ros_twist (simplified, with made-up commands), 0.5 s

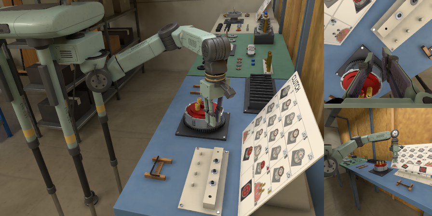R 745 -145 123, -1 1 -100, -70 -71 0, 19. Base. Camera 834 -919 605, -29 82 -49, 95 29 -8

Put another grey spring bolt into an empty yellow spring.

twist: {linear: {x: 0.038, y: -0.180, z: -0.082}, angular: {x: 0.00, y: 0.00, z: 1.32}}
gripper: {position: 0.019}
cmd_vel: {linear: {x: 0.000, y: 0.000}, angular: {z: 0.000}}
